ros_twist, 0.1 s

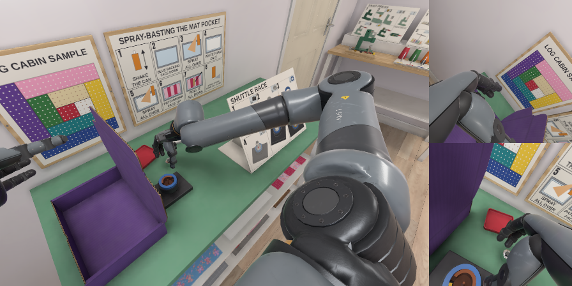R 572 -267 109, -7 19 -98, 100 0 -7, 63, tips 17 8 123, 27 88 125, 6 88 125, -13 40 66. L 531 -5 349, 53 -78 -32, -65 -62 43, 96, tips 17 13 122, 29 -106 123, 6 -107 125, -18 -107 121. Base. Camera 111 -58 604, 54 -52 -66, -69 -72 0

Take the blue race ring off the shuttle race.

right_twist: {linear: {x: -0.080, y: 0.061, z: -0.010}, angular: {x: -0.30, y: -0.14, z: 0.60}}
right_gripper: {position: 0.064}
right_thumb: {thumb_x: 0.000, thumb_y: 0.000, thumb_z: 0.000}
right_index: {index_x: 0.000, index_y: 0.000, index_z: 0.000}
right_middle: {middle_x: 0.000, middle_y: 0.000, middle_z: 0.000}
right_ring: {ring_x: 0.000, ring_y: 0.000, ring_z: 0.000}
left_twist: {linear: {x: 0.000, y: 0.000, z: 0.000}, angular: {x: 0.00, y: 0.00, z: 0.00}}
left_gripper: {position: 0.096}
left_thumb: {thumb_x: 0.000, thumb_y: 0.000, thumb_z: 0.000}
left_index: {index_x: 0.000, index_y: 0.000, index_z: 0.000}
left_middle: {middle_x: 0.000, middle_y: 0.000, middle_z: 0.000}
left_ring: {ring_x: 0.000, ring_y: 0.000, ring_z: 0.000}
cmd_vel: {linear: {x: 0.000, y: 0.000}, angular: {z: 0.00}}
